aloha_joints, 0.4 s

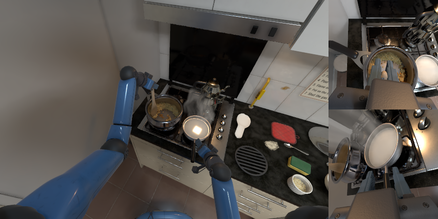R joints -1 -25 125 6 -45 37, 463 -197 201, 82 8 -57, -32 -76 -56, 42. L joints -7 39 83 22 -84 -28, 741 56 365, 53 -44 -73, -64 -77 0, 14. Torso joints 839. Base. Head 0 50. Camera 107 0 911, 64 0 -77, 0 -100 0
[-0.115, 0.678, 1.441, 0.386, -1.459, -0.486, 0.15, -0.009, -0.432, 2.182, 0.097, -0.792, 0.640, 0.45, 0.839, 0.000, 0.000, 0.000, 0.001, 0.872]

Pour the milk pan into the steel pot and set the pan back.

[-0.161, 0.590, 1.605, 0.354, -1.507, -0.427, 0.00, -0.007, -0.435, 2.185, 0.100, -0.791, 0.638, 0.45, 0.839, 0.000, 0.000, 0.000, 0.004, 0.871]
